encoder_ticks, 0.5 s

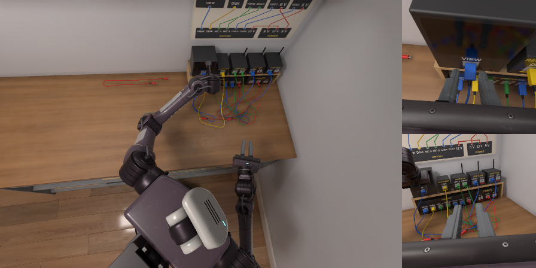R joints 2 30 -34 135 1 -35 25, 489 1 259, 83 56 -9, 56 -83 1, 20. L joints 37 32 -14 87 -37 -90 89, 657 405 170, 45 54 -71, 77 -64 0, 29. Torso joints 641. Base. Camera 69 53 1149, 32 13 -94, 67 -73 12
2067,2386,1663,3587,2060,1653,2327,20,2471,2411,1884,3033,1631,1021,3061,29,641,0,0,2048

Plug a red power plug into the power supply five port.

2068,2386,1662,3587,2060,1652,2326,20,2332,2302,2031,3285,1551,845,3039,29,641,0,0,2048
